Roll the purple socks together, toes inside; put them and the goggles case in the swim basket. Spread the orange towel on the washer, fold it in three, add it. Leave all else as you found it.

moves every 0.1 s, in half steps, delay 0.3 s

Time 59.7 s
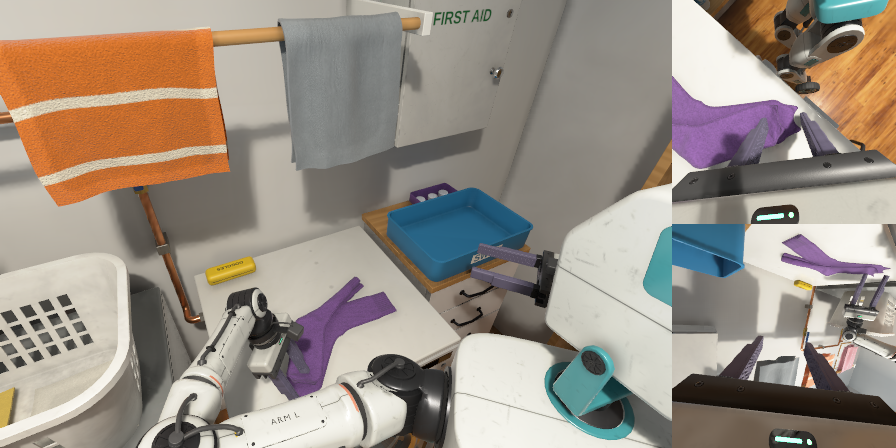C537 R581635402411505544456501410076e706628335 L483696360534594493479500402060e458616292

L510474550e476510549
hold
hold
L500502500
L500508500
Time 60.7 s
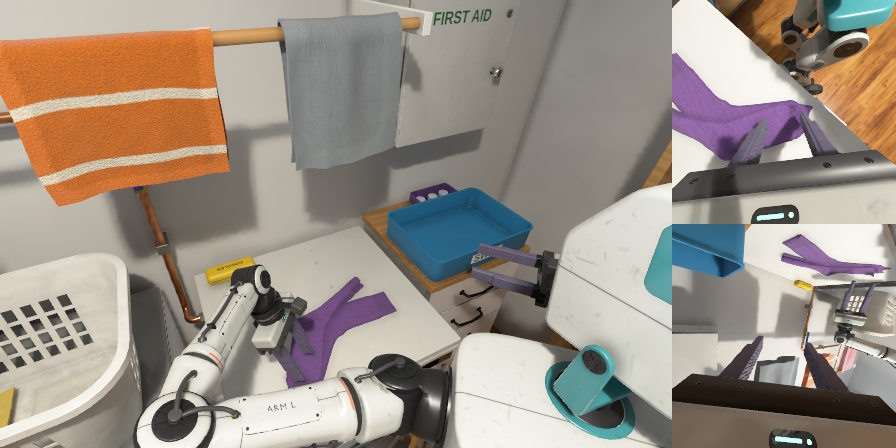C537 R581635402411505545455501410076e706628335 L485692369536593493481500402060e455617300

hold
hold
hold
L498506500498500500490
L498508500498500500490
L496508499498500500490
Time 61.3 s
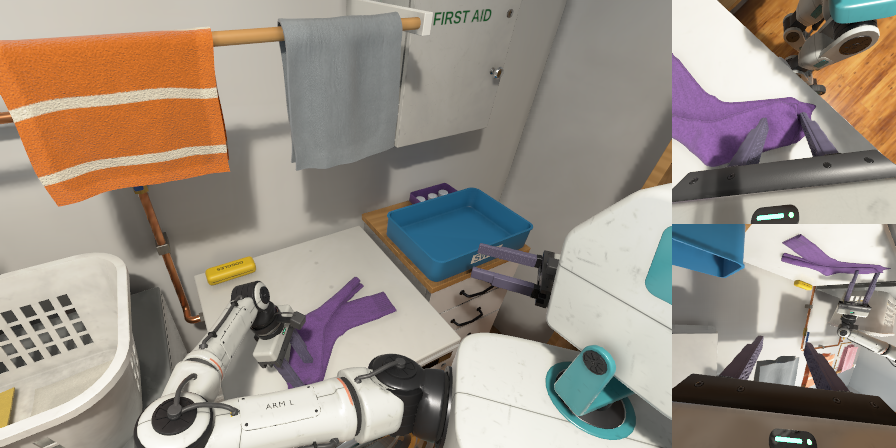C537 R581635402411505545455501410076e706628335 L485699368537593494483501402060e455618300

L496508499498500502490
L498506498498500502490
L498506498498500502490
L501506496498500500490
L501506496498500500490
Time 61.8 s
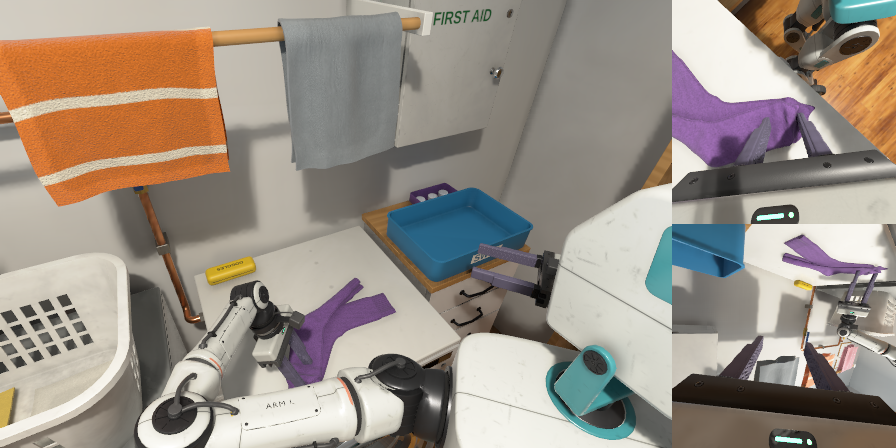C537 R581635402411505545455501410076e706628335 L485699369537593494483501402049e455618300

L501506496498500502490
L501506496498500502490
L500506498498500500490
L500506498498500500490
L501506496498500500494
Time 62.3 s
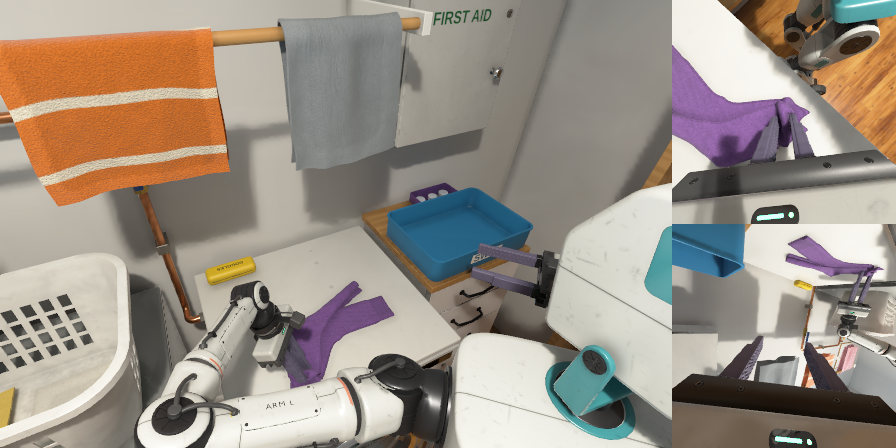C537 R581635402411505545455501410076e706628335 L485699369537593494483501402021e455618300

L501506496498500500494
hold
hold
hold
L503468494498500502500
L509432493
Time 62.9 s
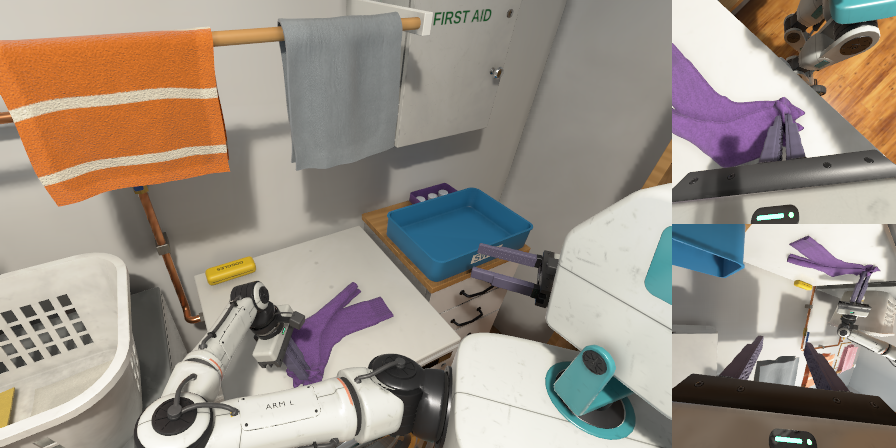C537 R581635402411505545455501410076e706628335 L485699369537593494483501401006e455618300

L527418510502502502500
L544422531504504503500
L563430552504508503500
L576436569505510505500
L583440576507510505500
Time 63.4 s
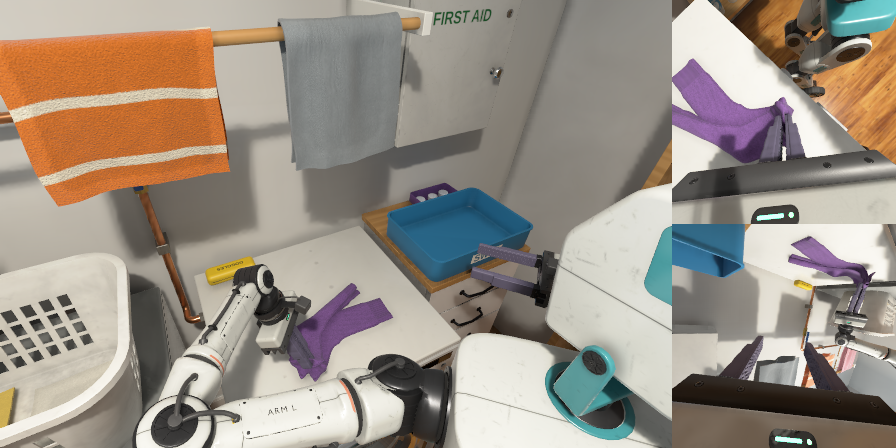C537 R581635402411505545455501410076e706628335 L489686370536593495482501402006e456616298

L583440576509510505500
L578442573509508505500
L574446570510508504500
L569450565508508503500
L562454558508508503500e551588666
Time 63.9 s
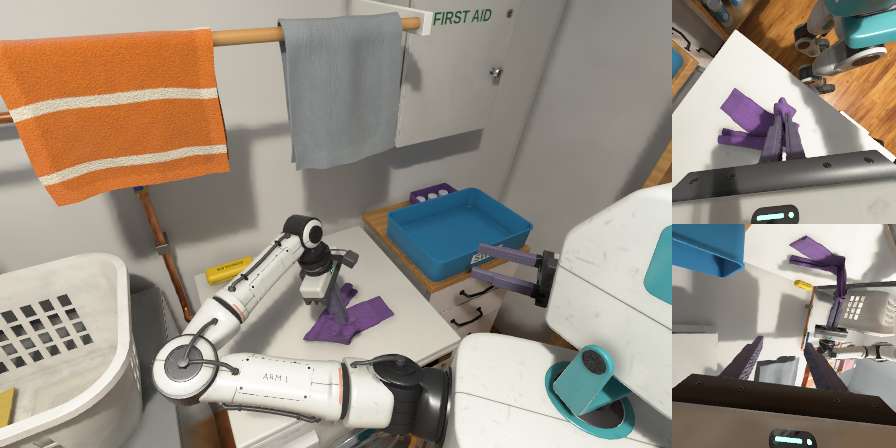C537 R581635402411505545455501411076e706628335 L509669388530595498473506404006e450620324

L558458556508506503500e566550638
L562454556507508505500e566498611
Re500502500 L565452561507508505500e563464589
L571448564509508505500e564446573
L578444561509510505490e571434566
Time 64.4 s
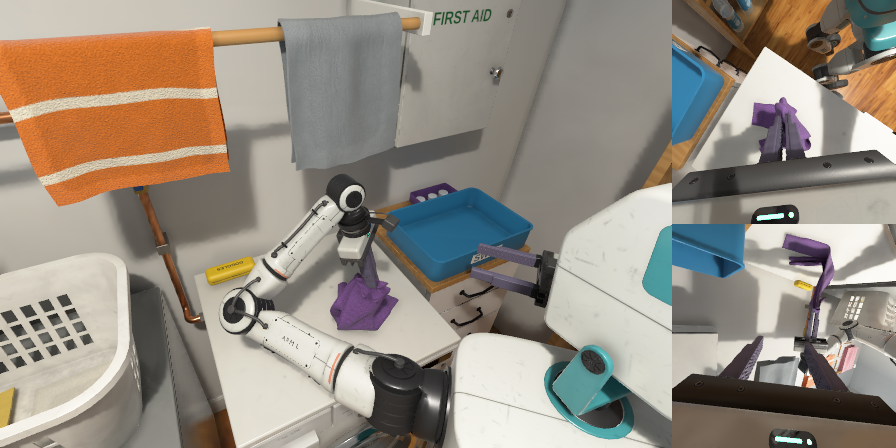C537 R581635402411505545455501411076e706628335 L527656404526596502467511406006e460639365

L584442543509510505500e567424549
L589444512510508504500e558420529
L592446480508506501500e548420514
L592452456e544420503
R500500500 L585464450502502498500e543432499
